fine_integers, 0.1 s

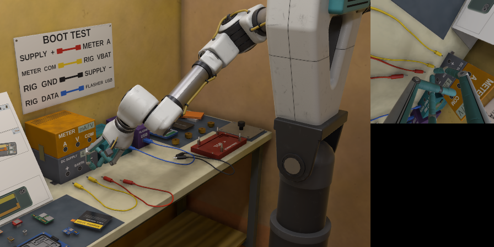R 630 -10 59, 60 -2 -80, 80 -2 60, 38, tips 0 53 154, 10 5 199, -10 6 199. Base. Camera -296 766 646, 57 -74 -36, -79 -62 1
62992,-976,5851,18694,18210,6093,3788,0,5346,15422,1005,511,19905,-975,570,19919,0,0,0

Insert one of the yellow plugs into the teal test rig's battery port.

63029,-985,5333,18689,18196,6100,3793,0,5291,15371,989,515,19909,-959,574,19924,1,3,0
